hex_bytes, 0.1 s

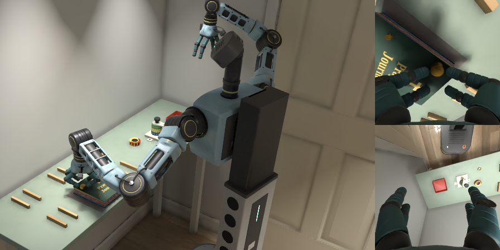R 147 688 1981, 0 100 0, -69 0 -72, 112, tips 19 -66 131, 19 66 131, -19 66 131, -19 -66 131. L -320 1069 1413, -1 100 9, -99 0 -11, 25, tips 19 21 109, 19 -20 109, -19 -20 109, -19 20 109. Base. Camera 1104, 4 48 88, 100 -8 0

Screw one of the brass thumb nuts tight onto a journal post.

8008008008008008000008008008008008008008008008008008008008058348047CC80B564C69800800800800800800800800800800800800800800800
